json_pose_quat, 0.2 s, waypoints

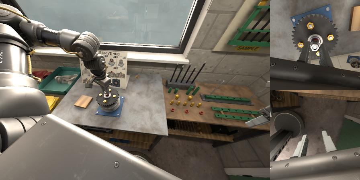R 430 -360 250, 0 0 -100, 54 -84 0, 39. L 395 342 167, 0 0 -100, 23 97 0, 25. Base. Head 22 49. Camera 123 30 604, 61 25 -75, 38 -92 0
{"right": {"position": [0.430, -0.360, 0.250], "rotation": [0.001, 0.959, 0.283, 0.001], "gripper": 0.039}, "left": {"position": [0.395, 0.342, 0.167], "rotation": [0.001, -0.118, -0.993, 0.001], "gripper": 0.025}, "base": [0.000, 0.000, 0.000], "head": [0.391, 0.852]}

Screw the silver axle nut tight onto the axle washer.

{"right": {"position": [0.430, -0.360, 0.251]}, "left": {"position": [0.394, 0.342, 0.167], "rotation": [0.000, 0.160, -0.987, 0.001]}}
